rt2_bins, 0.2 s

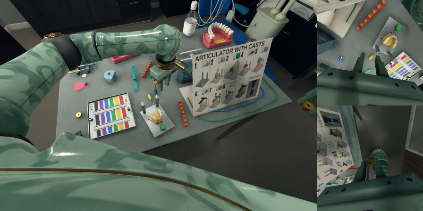R 364 -316 310, 0 0 -100, -77 -64 0, 23. L 450 88 154, 0 1 -100, -86 51 1, 30. Base. Head 15 60. Camera 102 17 592, 48 13 -87, 26 -97 0

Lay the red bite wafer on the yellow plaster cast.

0 128 128 128 128 128 128 219 128 128 128 128 128 128 186 137 131 128 128 128
